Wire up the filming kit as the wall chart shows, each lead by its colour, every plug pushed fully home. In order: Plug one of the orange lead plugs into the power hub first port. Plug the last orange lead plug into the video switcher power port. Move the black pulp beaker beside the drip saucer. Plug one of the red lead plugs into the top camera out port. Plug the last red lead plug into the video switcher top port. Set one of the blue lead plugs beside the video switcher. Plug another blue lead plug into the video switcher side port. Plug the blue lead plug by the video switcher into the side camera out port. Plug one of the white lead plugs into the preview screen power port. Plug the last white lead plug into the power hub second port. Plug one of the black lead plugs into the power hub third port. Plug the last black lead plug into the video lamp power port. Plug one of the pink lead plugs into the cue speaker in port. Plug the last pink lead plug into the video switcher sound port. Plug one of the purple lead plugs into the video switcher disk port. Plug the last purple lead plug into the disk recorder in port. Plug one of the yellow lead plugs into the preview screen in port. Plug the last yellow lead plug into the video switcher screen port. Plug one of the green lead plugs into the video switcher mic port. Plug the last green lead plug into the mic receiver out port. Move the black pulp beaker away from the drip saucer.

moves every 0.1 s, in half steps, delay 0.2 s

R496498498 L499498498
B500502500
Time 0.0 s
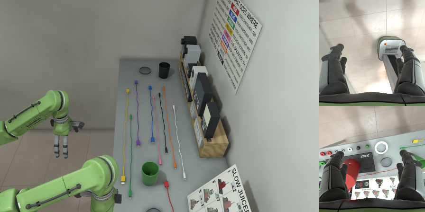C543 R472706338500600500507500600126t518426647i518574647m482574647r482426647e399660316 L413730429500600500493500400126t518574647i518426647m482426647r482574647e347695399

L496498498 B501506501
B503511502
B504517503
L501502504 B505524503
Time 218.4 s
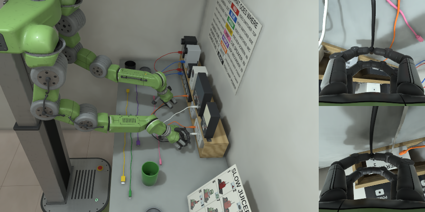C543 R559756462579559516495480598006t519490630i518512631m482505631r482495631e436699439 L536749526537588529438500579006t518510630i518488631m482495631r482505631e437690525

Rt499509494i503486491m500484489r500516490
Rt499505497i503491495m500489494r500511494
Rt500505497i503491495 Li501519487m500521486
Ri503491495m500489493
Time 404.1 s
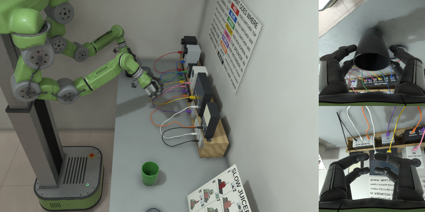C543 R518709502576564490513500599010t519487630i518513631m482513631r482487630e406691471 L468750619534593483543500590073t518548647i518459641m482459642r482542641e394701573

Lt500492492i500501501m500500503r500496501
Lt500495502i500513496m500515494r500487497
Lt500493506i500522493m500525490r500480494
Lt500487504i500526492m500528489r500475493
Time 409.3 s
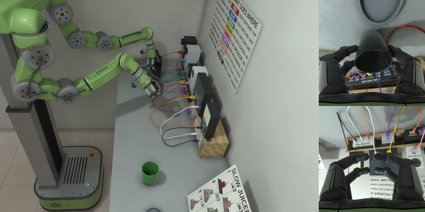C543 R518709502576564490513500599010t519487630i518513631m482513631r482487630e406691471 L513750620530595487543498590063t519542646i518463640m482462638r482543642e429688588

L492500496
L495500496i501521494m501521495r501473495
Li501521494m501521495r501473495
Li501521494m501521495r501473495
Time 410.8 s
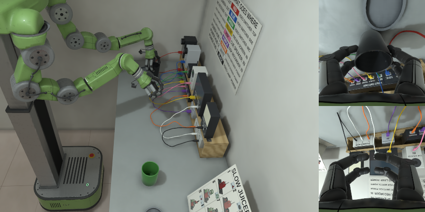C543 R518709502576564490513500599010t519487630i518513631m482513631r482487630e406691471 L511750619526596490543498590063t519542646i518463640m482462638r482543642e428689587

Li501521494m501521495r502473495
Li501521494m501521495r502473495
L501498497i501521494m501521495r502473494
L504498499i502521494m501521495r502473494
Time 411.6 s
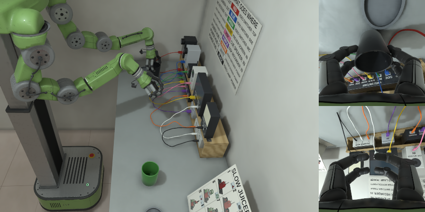C543 R518709502576564490513500599010t519487630i518513631m482513631r482487630e406691471 L512750619526596490543498590063t519542646i518463640m482462639r482543642e429688587

L522498500500500500500i502521494m502521495r502473494
L520498501i502521494m502521495r502473494
L520498501500500500500i502521494m502521495r502473494
L519498499i502521494m502521495r502473494
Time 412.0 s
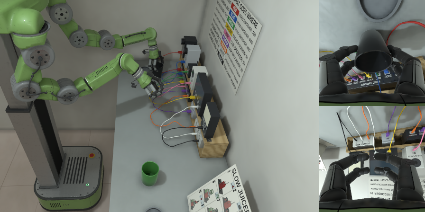C543 R518709502576564490513500599010t519487630i518513631m482513631r482487630e406691471 L517750620525596490543498590063t519542646i518463640m482462639r482543642e433686588

L516498499i502521494m502521495r502473494
L512498499i502521494m502521495r502473494
Li502521494m502521495r502473494
L501498497i502521494m502521495r502473494
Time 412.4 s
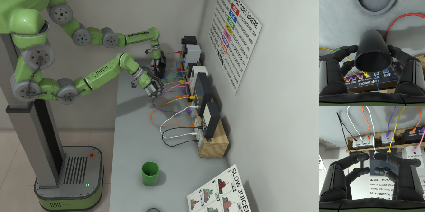C543 R518709502576564490513500599010t519487630i518513631m482513631r482487630e406691471 L522750620525596490543498590063t519542646i518463640m482462639r482543642e438682590

Li502521494m502521495r502473494
Li502521494m502521495r502473494
Li502521494m502521495r502473494
Li502521494m502521495r502473494
Lt499486498i502518495m502518496r502477496
Lt500494500i501508499m501508499r501490499
Lt500500501i500500501m500500501r500500501
Lt500501500i500499502m500499502r500501502
Lt500502500i500499503m500499503r500501503
Lt500502500i500499504m500499504r500502503
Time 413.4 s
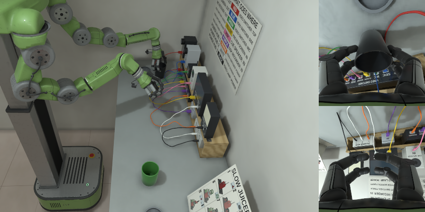C543 R518709502576564490513500599010t519487630i518513631m482513631r482487630e406691471 L522750620525596490543498590065t519543646i518462640m482461639r482544643e438682590

Lt500504500i500496505m500496506r500504502
Lt500510500i500487504m500488505r500508501
Lt500514500i500484502m500485503r500511500
Lt500510500r500509500
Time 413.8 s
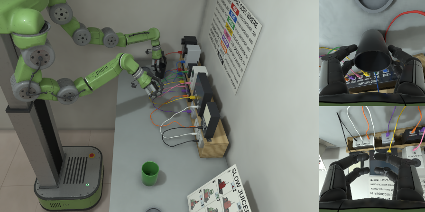C543 R518709502576564490513500599010t519487630i518513631m482513631r482487630e406691471 L522750620525596490543498590073t519546646i518457646m482456645r482548646e438682590

Lt500504500
hold
hold
hold
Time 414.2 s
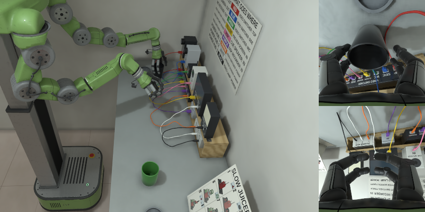C543 R518709502576564490513500599010t519487630i518513631m482513631r482487630e406691471 L522750620525596490543498590099t519558646i518443647m482443647r482558646e438682590

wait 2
L496492498
L493482497
L489464498
L486450497
L483438497
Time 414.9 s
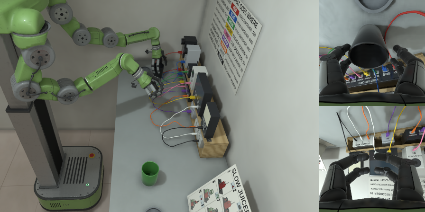C543 R518709502576564490513500599010t519487630i518513631m482513631r482487630e406691471 L522749620525596490543498590099t519558646i518443647m482443647r482558646e438682590

L481434496497500499500
L481432496
L479438497496500498500
L482448498
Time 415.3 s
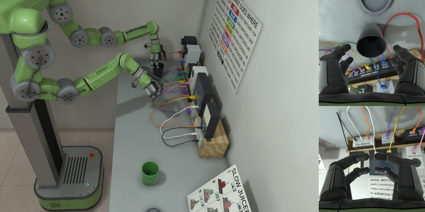C543 R518709502576564490513500599010t519487630i518513631m482513631r482487630e406691471 L518737620526596490543498590099t519558646i518443647m482443647r482558646e434681589

L483458497497502499500
L489470498
L493482497497500499500
L496490498
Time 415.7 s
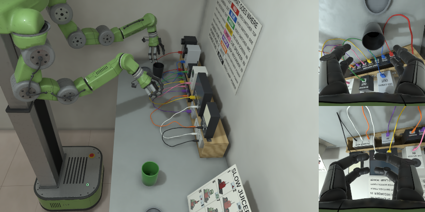C543 R518709502576564490513500599010t519487630i518513631m482513631r482487630e406691471 L515726620527595488543499590099t519558646i518443647m482443647r482558646e432678589

hold
hold
hold
L499504498
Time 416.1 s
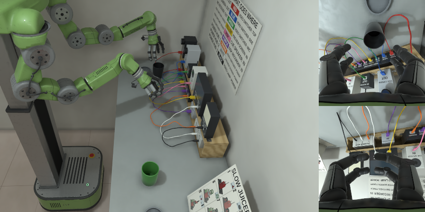C543 R518709502576564490513500599010t519487630i518513631m482513631r482487630e406691471 L514724620527595487543500590099t519558646i518443647m482443647r482558646e431678589

L501514497499500498500
L503530498499500496500
L506544498498500494500
L508556497497500492500
L506560498498500494500
